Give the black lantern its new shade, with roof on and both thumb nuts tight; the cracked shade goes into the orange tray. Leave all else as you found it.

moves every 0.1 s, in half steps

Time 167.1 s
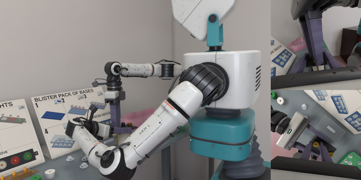C509 R474582498500600500513500599033e537521539 L482585507565526571574500433072e483575399

R500500500500398500500
R500500500500436500500
hold
hold
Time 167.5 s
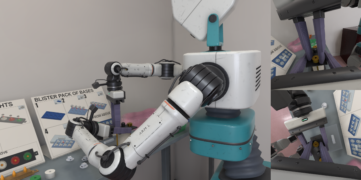C509 R474582498500600499464500593033e537521539 L482585507565526571574500433072e483575399

R500500500502500499477
hold
hold
hold
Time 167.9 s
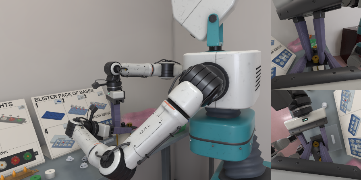C509 R474582498500600500464500593032e537521538 L482585507565526571574500433072e483575399

hold
hold
R500500500498508501500
R500502500500546500500
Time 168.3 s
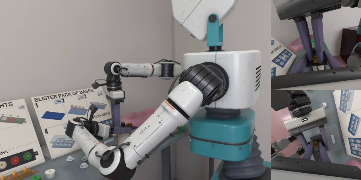C509 R474582498500600500465500594024e537521539 L482585507565526571574500433072e483575399

R500502500500586500500
R500502500500606500500
R500502500500610500500e501508502
R500502500500610500500
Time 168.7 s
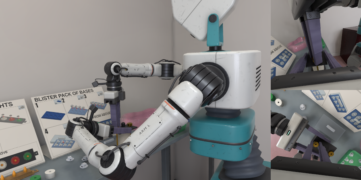C509 R474582498500600500537500593024e537522539 L482585507565526571574500433072e483575399

R500502500500610500500
R500502500500608500500
R500502500500608500500
R500502500500610500500
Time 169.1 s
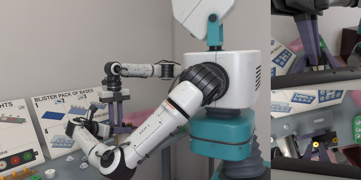C509 R474582498500600500593500536024e537522539 L482585507565526571574500433072e483575399

R500502500500610500500
R499502498500610500500
R499502498500610500500
R499502498500610500500e499508498
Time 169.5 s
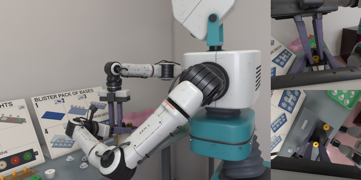C509 R474582498500600500590500456024e537522539 L482585507565526571574500433072e483575399

R499502498500610500500
R499502498500608500500
R499502498500608500500
R500502500500610500500
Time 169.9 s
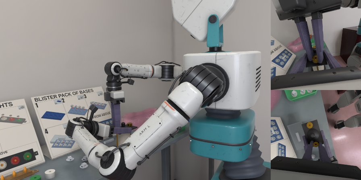C509 R474582498500600500529500404024e537524538 L482585507565526571574500433072e482575399

R500502500500610500500
R500502500500610500500e499510498
R500502500500610500500
R500502500500610500500
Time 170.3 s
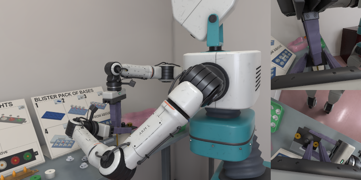C509 R474582498500600500458500409024e537525538 L482585507565526571574500433072e483575399

R500502500500610500500
R500502500500610500500
R500502500500608500500
R500502500500608500500
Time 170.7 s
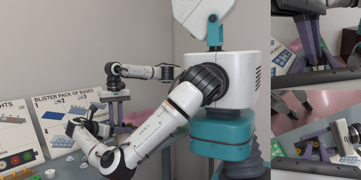C509 R474582498500600500405500469024e537526538 L482585507565526571574500433072e483575399

R500502500500610500500
R500502500500610500500
R500502500500602500510
R500502500500564500509
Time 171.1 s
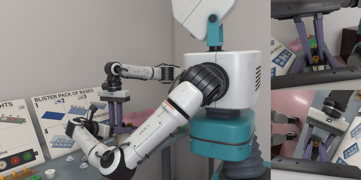C509 R474582498500600500417500555024e536527538 L482585507565526571574500433072e483575399

R500502500500524500500e498510496
hold
hold
hold
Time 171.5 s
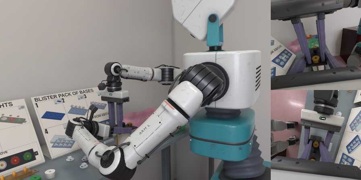C509 R474582498500600500423500564033e536528538 L482585507565526571574500433072e483575399

hold
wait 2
R500500500500456500500
R500500500500414500500
R500498500500398500500
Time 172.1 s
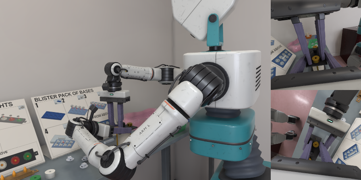C509 R474582498500600500407500537033e536527538 L482585507565526571574500433072e483575399

R500498500500398500500
R500500500500396500500
R500502500500396500500
R500500500500398500500
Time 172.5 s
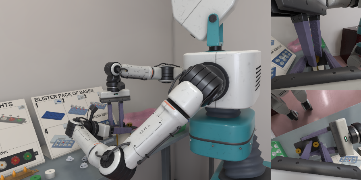C509 R474582498500600500408500461033e536526538 L482585507565526571574500433072e483575399

R500500500500398500500
R500500500500396500500
R498500501500396500500
R498500501500398500500
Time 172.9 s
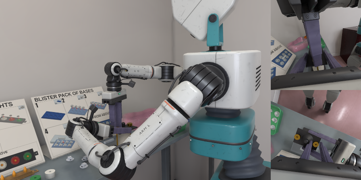C509 R474582498500600500462500408033e536524538 L482585507565526571574500433072e483575399

R500500500500398500500
R502500499500396500500
R500500500500396500500
R500500500500398500500
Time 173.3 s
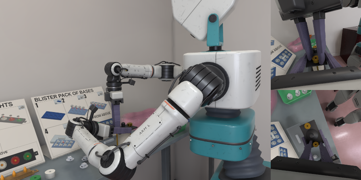C509 R474582498500600500537500407033e537523538 L482585507565526571574500433072e483575399

R500500500500398500500
R500500500499398498500
R500500500499398498500
R500500500500396500500
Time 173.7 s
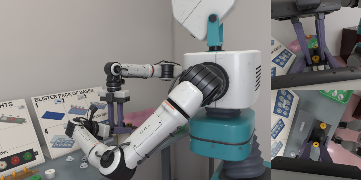C509 R474582498500600500587500451033e537523538 L482585507565526571574500433072e483575399

R500500500500396500500
R500500500500398500500
R500500500500398500500
R500500500500396500500
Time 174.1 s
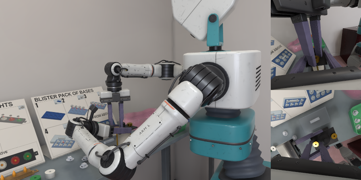C509 R474582498500600500594500535033e537522539 L482585507565526571574500433072e483575399

R498500501500396500500
R498500501500398500500
R500500500500398500500
R502500499500398500500
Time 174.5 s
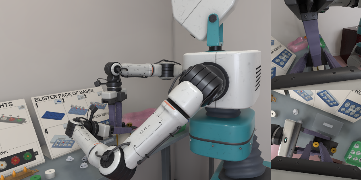C509 R474582498500600500551500586033e537521539 L482585507565526571574500433072e483575399

R500500500500396500500
R500500500500396500500
R500500500502404499500
R500500500502440499500
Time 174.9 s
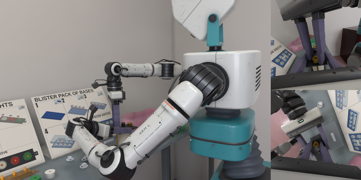C509 R474582498500600500477500597033e537521539 L482585507565526571574500433072e483575399

hold
hold
R500500500500500500477
hold
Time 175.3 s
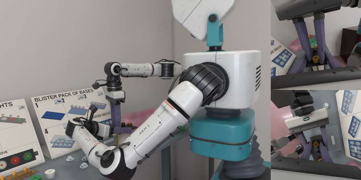C509 R474582498500600500460500592033e537521539 L482585507565526571574500433072e483575399

hold
hold
R500500500500508500500
R500500500500544500500
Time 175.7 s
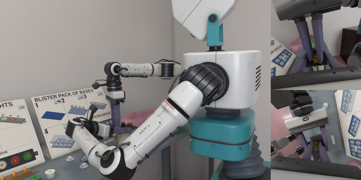C509 R474582498500600500466500594024e537521539 L482585507565526571574500433072e483575399

R500500500500582500500e501510502
R500500500500600500500
R500500500500602500500
R500500500500602500500
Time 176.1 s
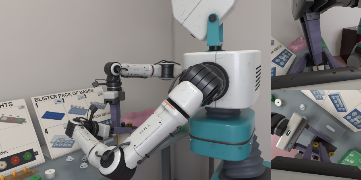C509 R474582498500600500537500593024e537522538 L482585507565526571574500433072e483575399

R500500500500602500500
R500500500500604500500
R500500500500604500500
R500500500500602500500
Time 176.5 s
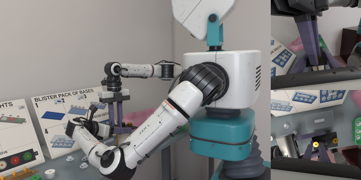C509 R474582498500600500592500540024e537522539 L482585507565526571574500433072e483575399

R500500500500602500500
R500500500500604500500
R500500500500604500500
R499500498500604500500
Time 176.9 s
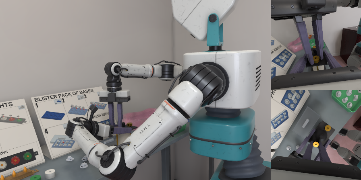C509 R474582498500600500593500464024e537523539 L482585507565526571574500433072e483575399

R499500498500602500500
R499500498500602500500
R499500498500604500500
R500500500500604500500e499510498
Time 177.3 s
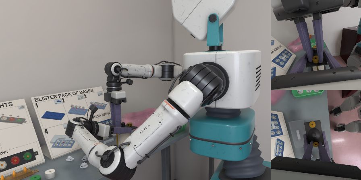C509 R474582498500600500542500409024e537523539 L482585507565526571574500433072e483575399

R500500500500602500500
R500500500500602500500
R498500501500604500500
R498500501500604500500
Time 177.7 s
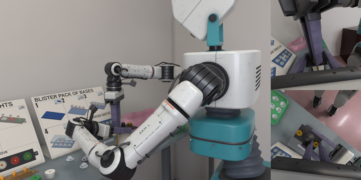C509 R474582498500600500466500406024e537525538 L482585507565526571574500433072e483575399

R498500501500604500500
R498500501500602500500
R498500501500602500500
R498500501500604500500
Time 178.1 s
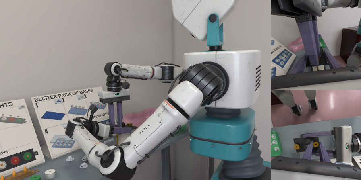C509 R474582498500600500410500456024e537525538 L482585507565526571574500433072e483575399

R500500500500604500500
R500500500500604500500
R500500500500602500500
R500500500500602500500
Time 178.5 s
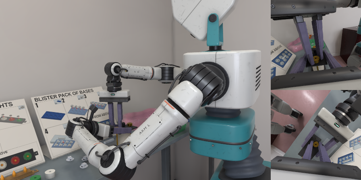C509 R474582498500600500405500531024e536526538 L482585507565526571574500433072e483575399

R500500500500596500510e498510496
R500500500500560500509
R500500500500522500500
hold
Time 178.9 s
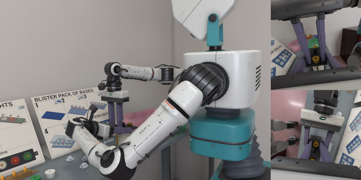C509 R474582498500600500423500564033e536527538 L482585507565526571574500433072e483575399

hold
hold
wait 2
R500500500500456500500
R500500500500410500500
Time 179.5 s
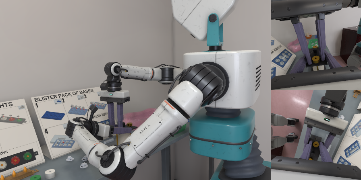C509 R474582498500600500411500545033e536527538 L482585507565526571574500433072e483575399

R500500500500394500500
R498500501500394500500
R498500501500392500500
R500500500500392500500
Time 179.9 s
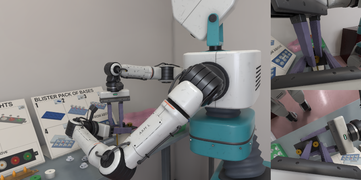C509 R474582498500600500406500466033e536526538 L482585507565526571574500433072e483575399

R500500500500394500500
R500500500500394500500
R500500500500392500500
R500500500500392500500
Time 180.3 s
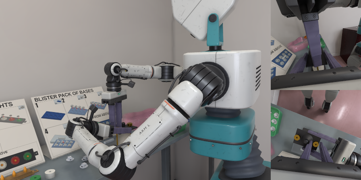C509 R474582498500600500459500409033e536524538 L482585507565526571574500433072e483575399

R500500500500394500500
R500500500500394500500
R500500500500392500500
R500500500500392500500
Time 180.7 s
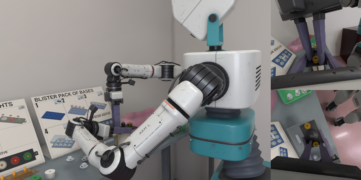C509 R474582498500600501538501407033e537523538 L482585507565526571574500433072e483575399

R500500500499394498500
R500500500499394498500
R500500500500392500500
R500500500500392500500
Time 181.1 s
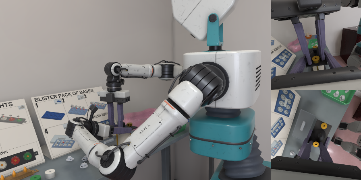C509 R474582498500600500593500463033e537522538 L482585507565526571574500433072e483575399

R500500500500394500500
R500500500500394500500
R500500500500394500500
R500500500500392500500
